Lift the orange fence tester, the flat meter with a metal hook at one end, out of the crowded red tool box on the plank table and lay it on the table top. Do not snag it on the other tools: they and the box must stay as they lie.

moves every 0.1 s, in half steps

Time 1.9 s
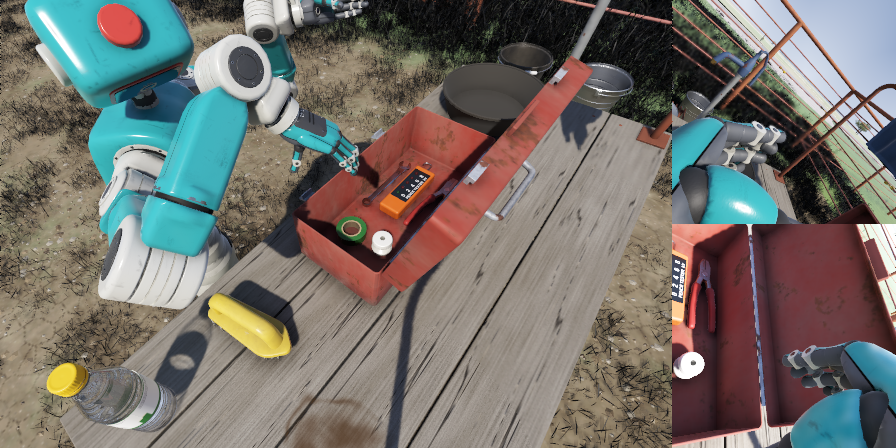C553 R492578334500600500600500507063t510492581i514569582m503570583r492570580l481569568e450570293 L505557410582483445443493418063t510508581i514431582m503430583r492430580l481431568e460608436

R497498500 L497498500
E510494
E536479
E567461
E590448
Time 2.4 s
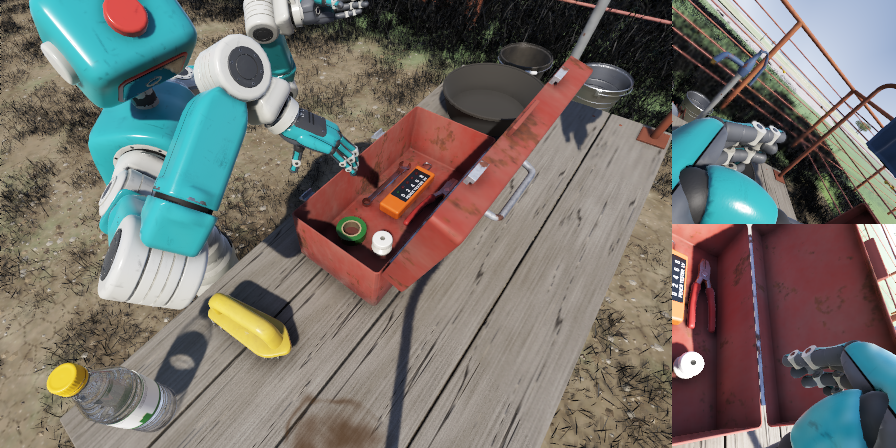C553 R492578334500600500600500507063t510492581i514569582m503570583r492570580l481569568e450570293 L505557410582483445443493418063t510508581i514431582m503430583r492430580l481431568e460608436

E593446
E573457
hold
hold
hold
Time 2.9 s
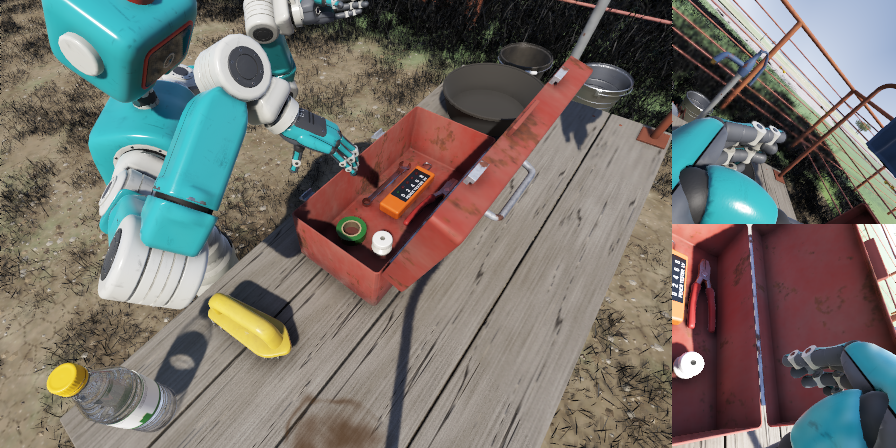C553 R492578334500600500600500507063t510492581i514569582m503570583r492570580l481569568e450570293 L505557410582483445443493418063t510508581i514431582m503430583r492430580l481431568e460608436

hold
hold
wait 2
R510512516503504497500t500502500i500498500r500496500l500497501
R525526529506510494500t500506502i500497501m500498500
R542536547507518491500t500503501m500496500l500498501
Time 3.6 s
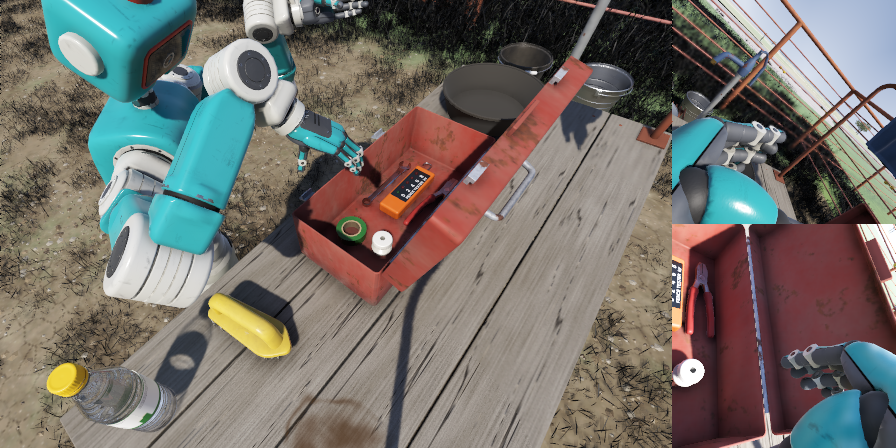C553 R495581337502600502600498504063t510495582i514568583m503570583r492567580l482566569e452570294 L505557410582483445443493418063t510508581i514431582m503430583r492430580l481431568e460608436

R553540560511524488500t500506501i500496501m500498500
R563542569511528490500t500500499i500499500m500498500
R566542574514530491500t500504500i500498500
R567540576515530495500t500497499i500501499
R567540576514530497500
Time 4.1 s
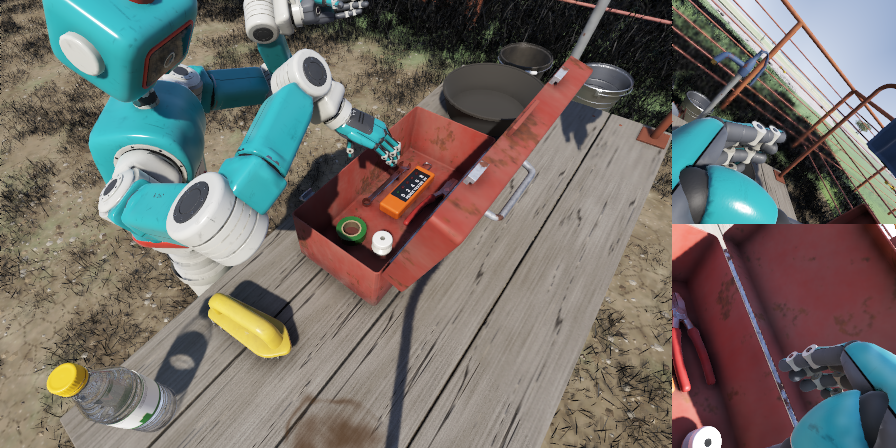C553 R512592355511599511597491478057t510499582i514564583m503566583r492566580l481566569e465571309 L505557410582483445443493418063t510508581i514431582m503430583r492430580l481431568e460608436

R564544575515532499500t500497500
R562550574517534500500i500501500
R557558567518534504500
R553562560519532506500
R542562547519528506500
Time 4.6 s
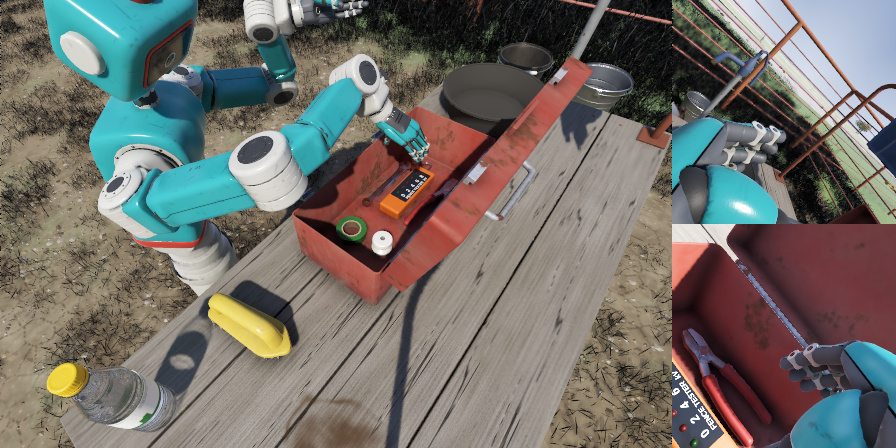C553 R528604372513597521588498452060t510496582i514566583m503566583r492566580l481566569e474578333 L505557410582483445443493418063t510508581i514431582m503430583r492430580l481431568e460608436

R532560536517524507500
R521550524515520505500
R514538514510514503500
R504522505505508502500
hold
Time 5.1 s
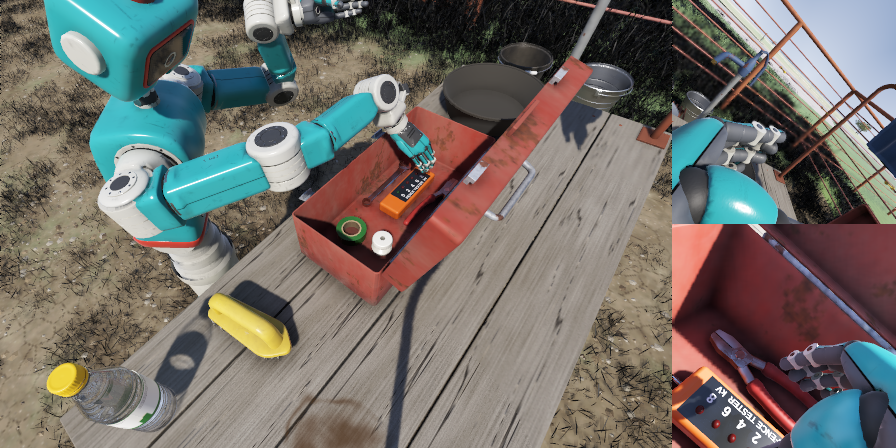C553 R536617380513594530578509438060t510496582i514566583m503566583r492566580l481566569e473586348 L505557410582483445443493418063t510508581i514431582m503430583r492430580l481431568e460608436

R494500496502500499500
hold
hold
hold
hold
R496520495
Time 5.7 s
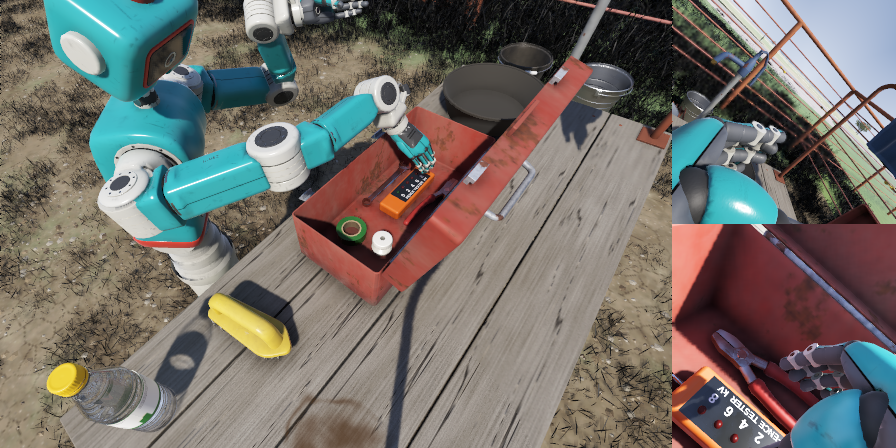C553 R536618380513594531578510438060t510496582i514566583m503566583r492566580l481566569e473586348 L505557410582483445443493418063t510508581i514431582m503430583r492430580l481431568e460608436

R500542494
R501558496
R499562496
R499556496
R496546495
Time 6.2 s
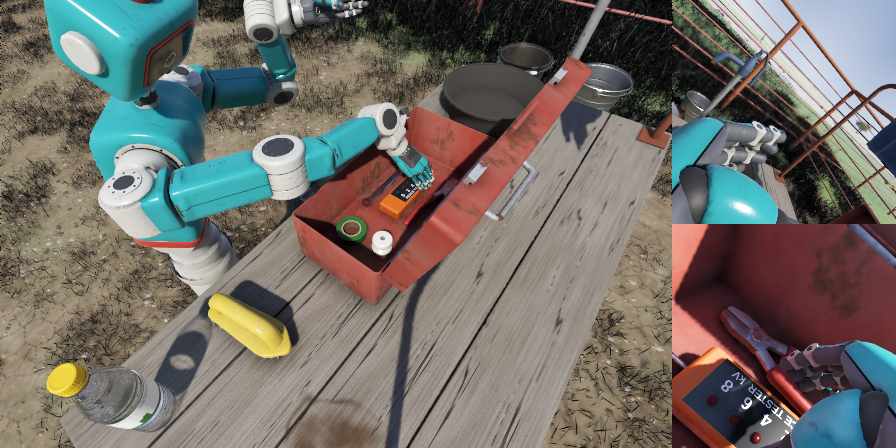C553 R537631380513594531578510438060t510496582i514566583m503566583r492566580l481566569e473594350 L505557410582483445443493418063t510508581i514431582m503430583r492430580l481431568e460608436

R494536496
R492528494
R492520494
R492512494
R492506496
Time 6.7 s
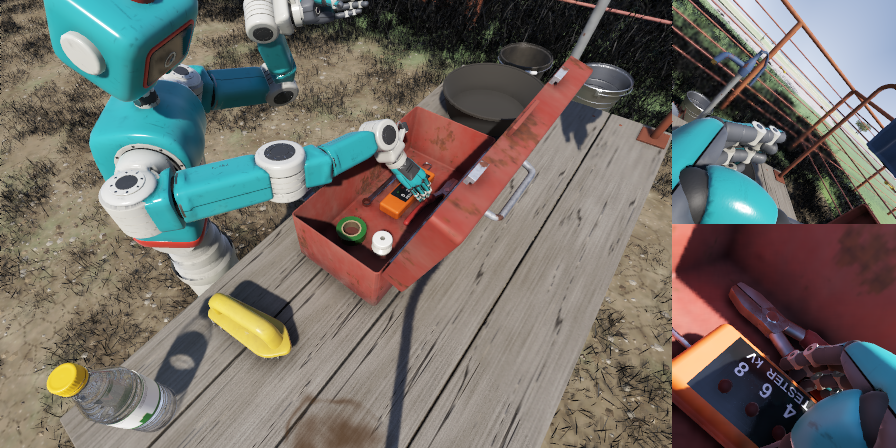C553 R537639380513594531578510438060t510496582i514566583m503566583r492566580l481566569e472598352 L505557410582483445443493418063t510508581i514431582m503430583r492430580l481431568e460608436

hold
hold
hold
Rt500505500i500494500m500494500r500494500l500499501
Rt500511500i500488500m500488500r500488500l500493503
Rt500511500i500489500
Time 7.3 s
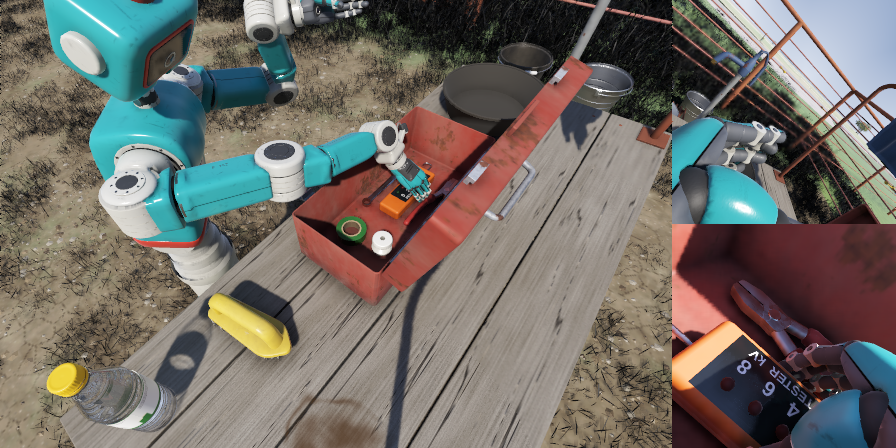C553 R538639380513594531578509438050t510500583i514560583m503560583r492560580l481564570e472598353 L505557410582483445443493418063t510508581i514431582m503430583r492430580l481431568e460608436

Rt500502500i500500501m500501500r500496500l500494502
Rt501515501i500496501m500501500
Rt501529497i500489500m500497499r500498500
Rt502533494i500484498m500493499r500496500
Rt501530494i499483498m500492499l501497501
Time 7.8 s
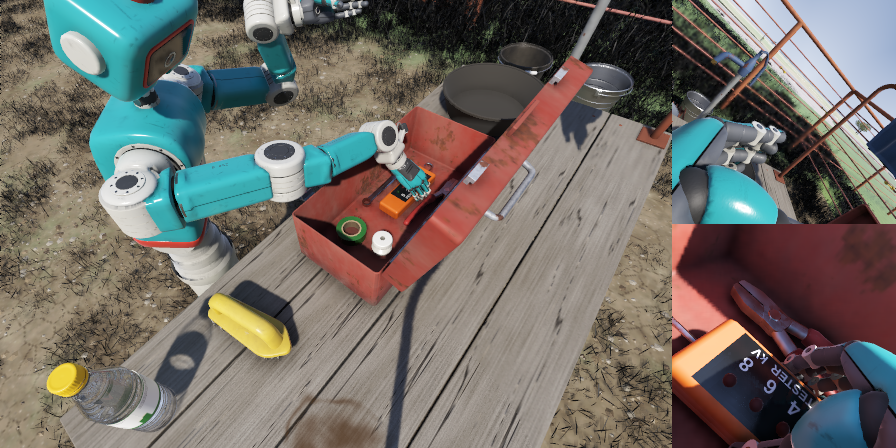C553 R538639380513594531578509438046t511504583i514559583m503560583r492559580l481559572e472598353 L505557410582483445443493418063t510508581i514431582m503430583r492430580l481431568e460608436

Rt501530493i499481498m500490499l501496501
Rt500530493
Ri500481498l500497501
Rt499530493
hold
R492496494m501492499l501498500
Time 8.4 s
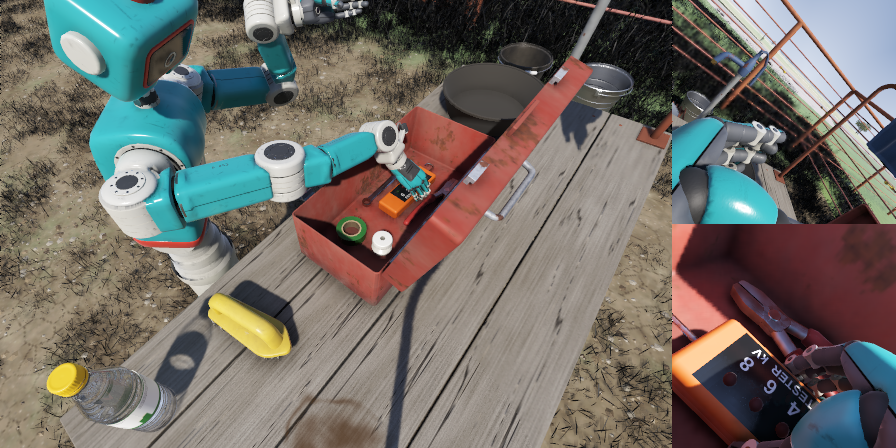C553 R538639380513594531578509438045t511504583i513559583m502559583r491558581l481558572e472598353 L505557410582483445443493418063t510508581i514431582m503430583r492430580l481431568e460608436

R492488494
R492478494
R490468495t498531493i500482498r501495499
R487460494
R481456490
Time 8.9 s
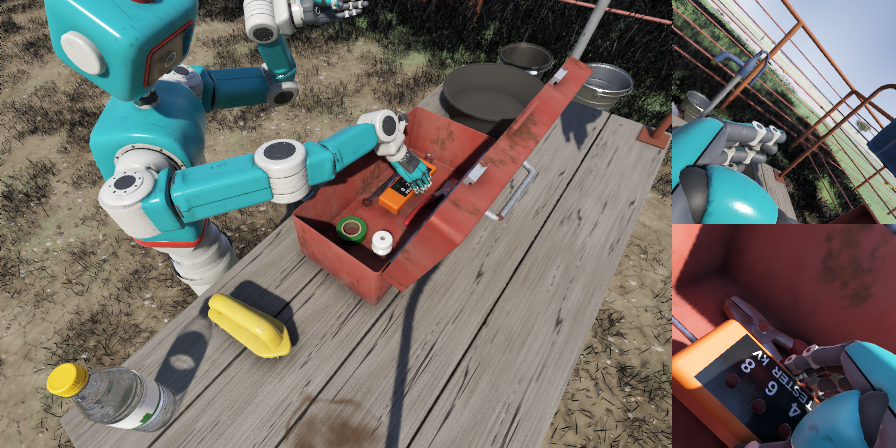C553 R537633380513594531578509438045t509504583i513558583m503559583r492558580l482558572e473595349 L505557410582483445443493418063t510508581i514431582m503430583r492430580l481431568e460608436

R474454486
R469460483e509484454
R469470483
R479484488
L497500499
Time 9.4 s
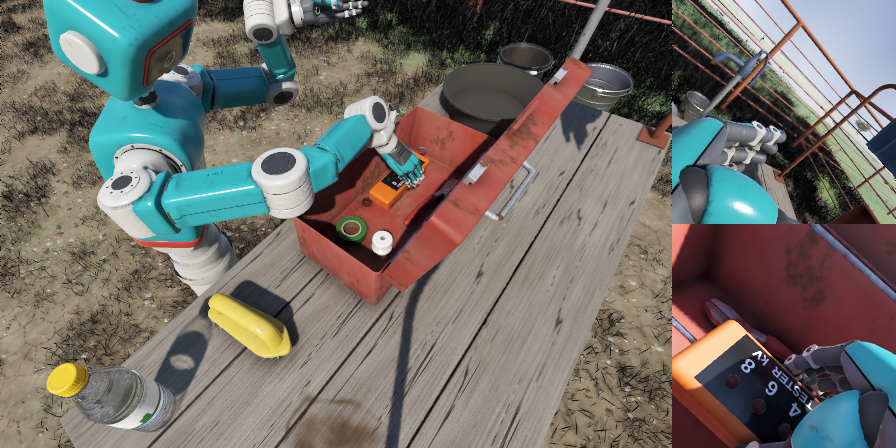C553 R531625377513594531578509438045t509504583i513558583m503559583r492558580l482558572e475590338 L505557410582483445443493418063t510508581i514431582m503430583r492430580l481431568e460608436

R495498498
Rt501531493l499497501
hold
R495494498 L497494497
R496486499e497490510 L497486497e506500481
R497474497499500498500m500492499l501499500e495476510 L495474498e508494469
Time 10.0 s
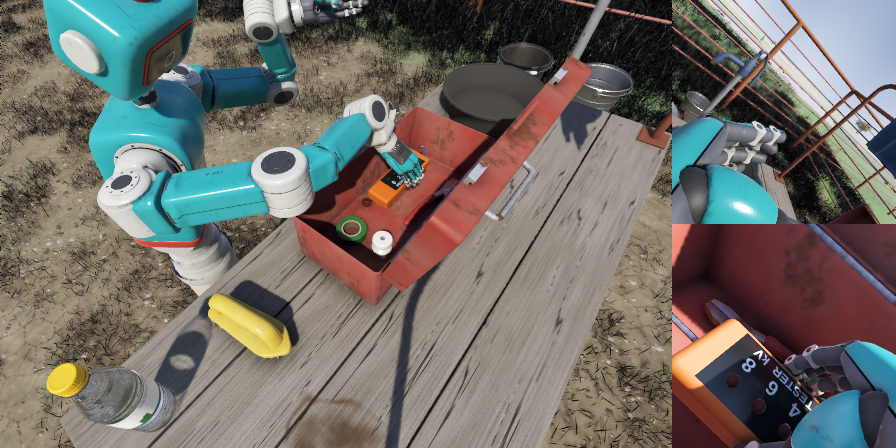C553 R531624377513594531578509438045t510504583i513558583m503559583r492558580l481557572e475589338 L505556410582483445443493418063t510508581i514431582m503430583r492430580l481431568e461608435

R497462497e493464511 L495464498e505484466
R495452498e492458513 L496454499e504472469
R495444498e490452514 L497444499e506462468
R495442498e490452514 L497442499e505458471
R495448498e490456514 L497450497499500498500e500462477
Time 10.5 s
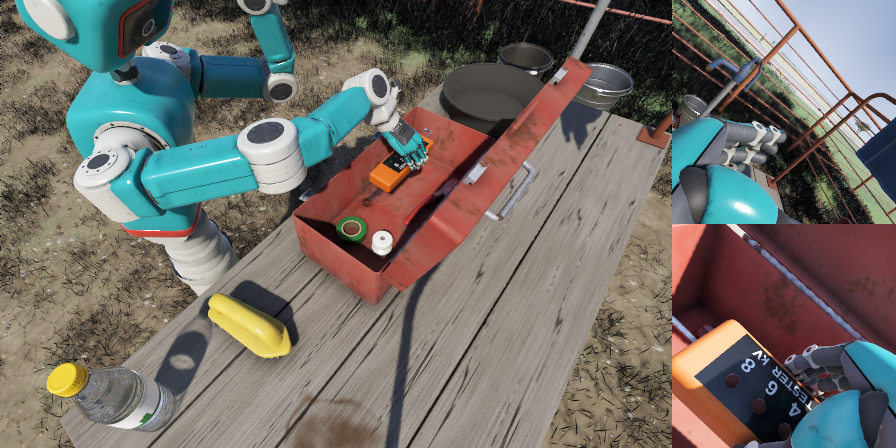C553 R531612377514594531578509438045t510504583i513558583m503559583r492558580l482558572e473577339 L505543410582483445443493418063t510508581i514431582m503430583r492430580l481431568e463599427

R495456498e492460513 L497456497e497466480
R495456498e492462513 L497456499e498464482
R495458498e492464513 L497458499e497464484
R495458498e492464513 L497458499e496464482
R495456498e493460515 L497456499e496462482
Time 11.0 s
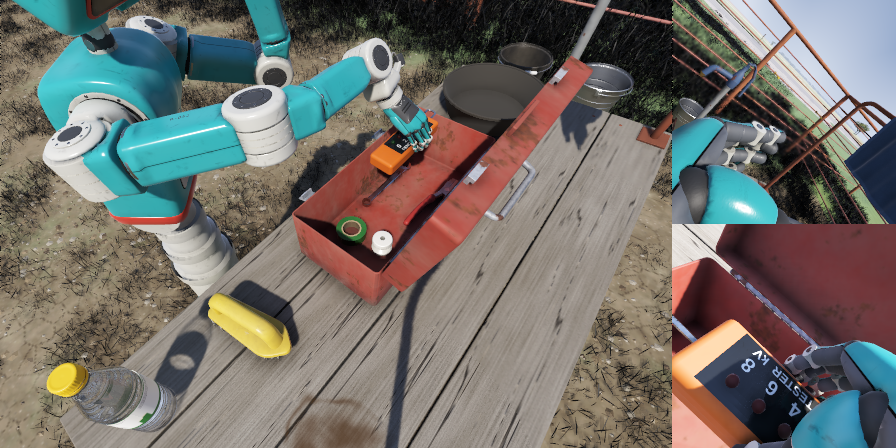C553 R531600377514594531578509438045t510504583i513558583m503559583r492558580l482558572e471566341 L505532410582482445443493418063t510508581i514431582m503430583r492430580l481431568e462589422

R495454498e491460516 L497454497e496460482
R494454496e491458516 L497454497e498460482
R494456496i501483498l499498501e493462515 L497456499e498462482
R495458498e493464515 L497460499e497464484
R495460498e493466515 L499460498e497464484
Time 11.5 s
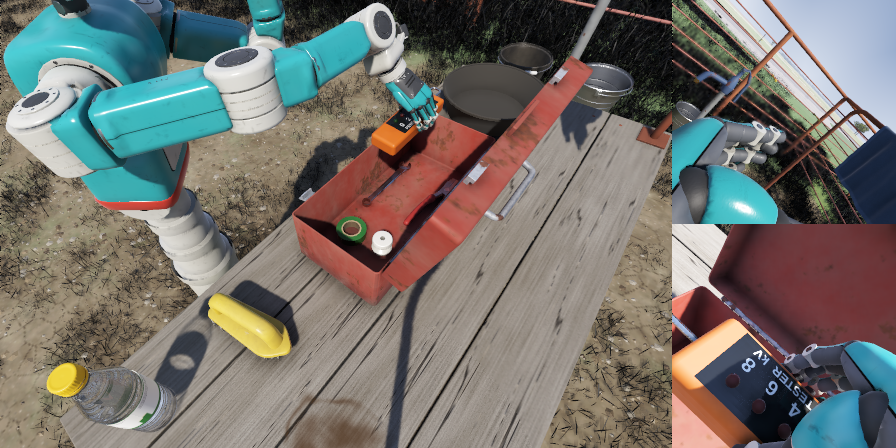C553 R531589377514594531578509438045t510504583i514558583m503559583r492558580l481558572e470554344 L505521410581482445443493418063t510508581i514431582m503430583r492430580l481431568e461578418

R494460496e493466515 L497460499e497464480
R494460496r500495500l501498500e491464516 L497460499e496462478
R492464496e491466518 L497464499501500502500e494466477
R492472496e493474515 L497474499e493474475
R492486496e495488515 L499486498e496488476
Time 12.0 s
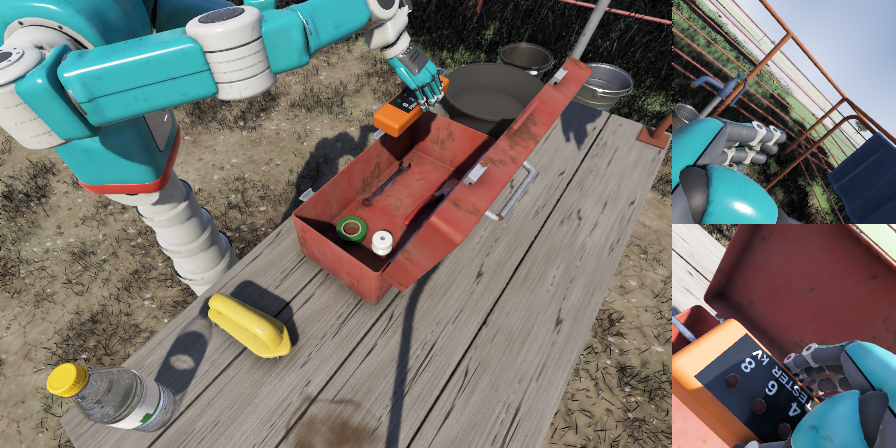C553 R532580377514594531578509438045t510504583i514558583m503559583r492558580l482558572e468545346 L505512410582483445443493418063t510508581i514431582m503430583r492430580l481431568e460569412

Le498498484
hold
R492496496500500500500
R492496496
hold
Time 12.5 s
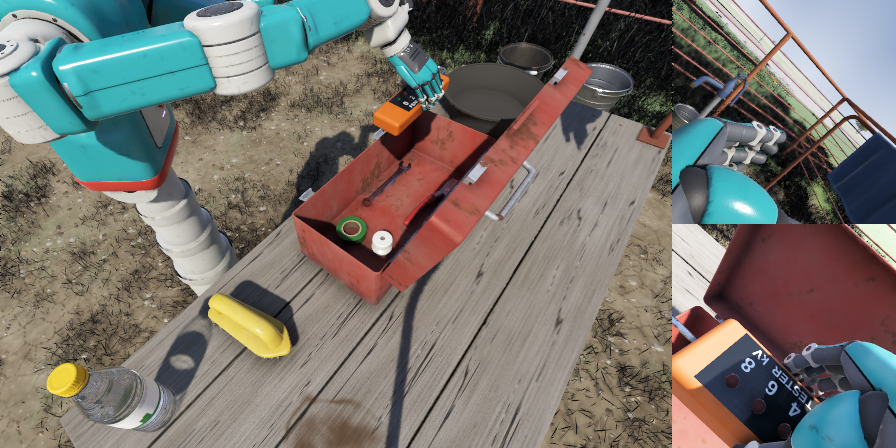C553 R532580377514594530578509438045t510504583i515558583m503559583r492558580l482558572e468544346 L505511410582483445443493418063t510508581i514431582m503430583r492430580l481431568e460569410

R490496491
R482496472501500502500
R471494447
R459494421501500502500
R452494407501498502500t502531493i499483498r501495500l500498501
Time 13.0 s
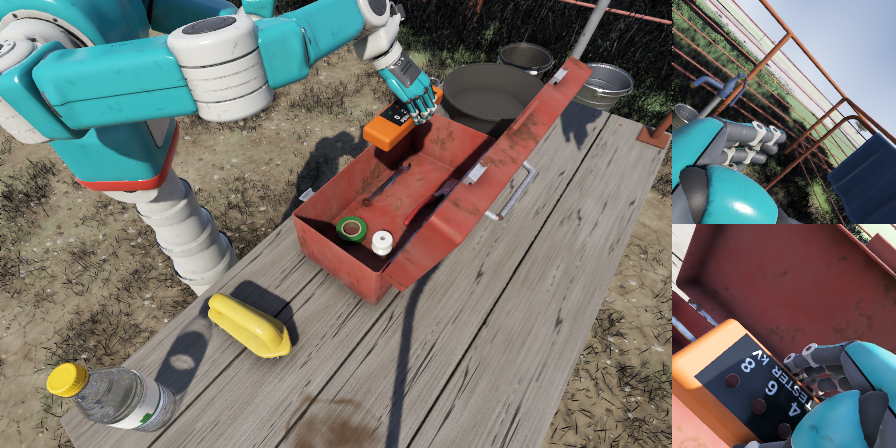C553 R527579368513594531578510438045t510504583i515558583m503559583r492558580l482558572e469541330 L505511410582483445443493418063t510508581i514431582m503430583r492430580l481431568e460568410

R448496400501498504500
R447498398501498504500
R447498398501498504500
R450500399501498504500i500482498l500499500
R450504399501498504500
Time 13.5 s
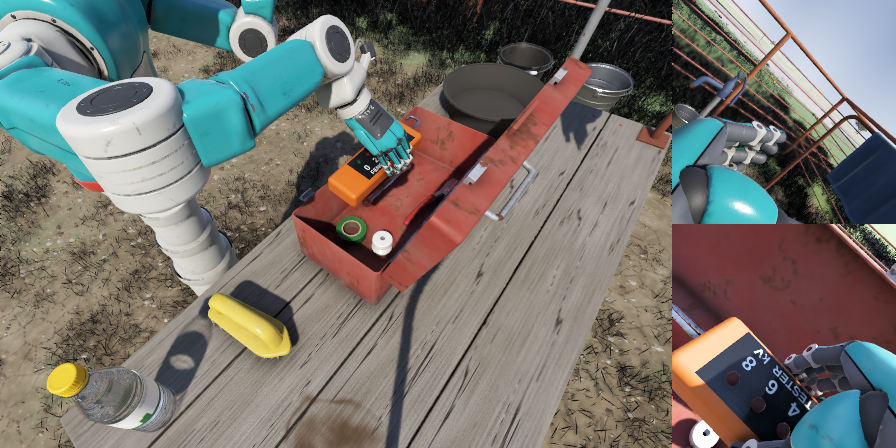C553 R514579341510594533578513439045t511504583i514559583m503558583r492558580l481558572e459540302 L505511410582483445443493418063t510508581i514431582m503430583r492430580l481431568e460568410

R450510399501498504500
R450514401501498504500t499530493l501499500
R450520401501498504500
R452528405502498506500
R452538407502498506500
